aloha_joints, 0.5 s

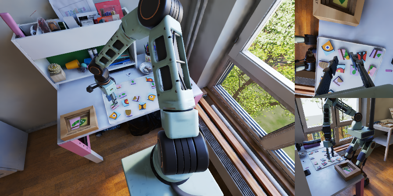R joints 17 52 45 108 -53 44 -57, 478 143 64, -1 0 -100, 90 43 -1, 47. Torso joints 283. Base. Head -22 55. Camera -13 108 727, 53 -21 -82, -37 -93 0
[0.294, 0.905, 0.789, 1.883, -0.921, 0.776, -0.991, 0.34, 0.283, 0.000, 0.000, 0.000, -0.383, 0.960]

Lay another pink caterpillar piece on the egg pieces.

[0.294, 0.916, 0.777, 1.885, -0.941, 0.763, -1.010, 0.34, 0.283, 0.000, 0.000, 0.000, -0.384, 0.960]
